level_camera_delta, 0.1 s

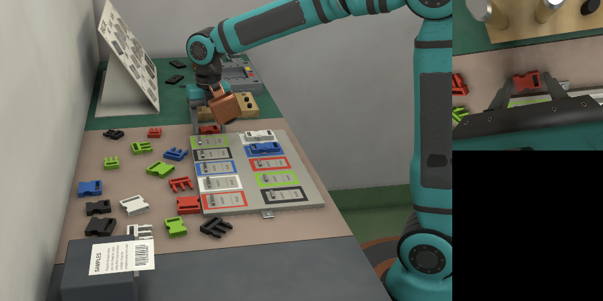R -49 599 1267, 0 100 0, 97 0 24, 64. Camera 614, 0 47 88, 100 1 0

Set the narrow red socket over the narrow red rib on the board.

R500501500501500500475
